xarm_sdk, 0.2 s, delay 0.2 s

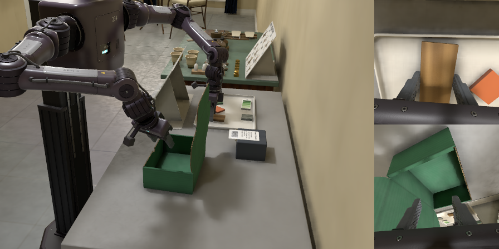R 437 -199 949, 9 59 -81, -98 18 2, 54. L 420 366 798, 0 0 -100, -17 99 0, 55. Base. Camera 911 -1202 1546, -33 84 -44, 93 37 2
right.set_servo_cartesian([437.0, -199.1, 949.3, 178.4, 36.3, -101.4])
right.set_gripper_position(421)
left.set_servo_cartesian([420.3, 366.0, 798.2, 180.0, -0.2, -170.3])
left.set_gripper_position(425)
base.move(0.0, 0.0, 0.0)

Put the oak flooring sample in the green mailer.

right.set_servo_cartesian([436.8, -198.9, 949.7, 178.4, 36.2, -101.4])
left.set_servo_cartesian([419.0, 340.8, 864.4, 180.1, 0.0, -175.7])
left.set_gripper_position(343)
